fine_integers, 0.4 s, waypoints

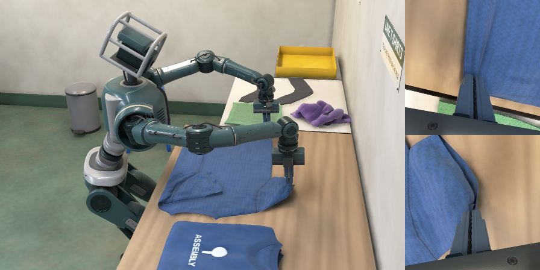R 575 -403 874, 9 -1 -100, 96 -27 9, 2. L 598 97 841, 6 -4 -100, -96 26 -7, 2. Base. Camera 160 -1886 1836, 7 89 -46, 100 -9 -2
57501,-40268,87430,24576,18551,975,198,59819,9699,84060,-18865,24737,-1041,173,0,0,0

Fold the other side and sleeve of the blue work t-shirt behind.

57501,-40267,87421,24578,18545,978,157,60606,9482,82689,-19096,25050,-258,6,-24,2,-1
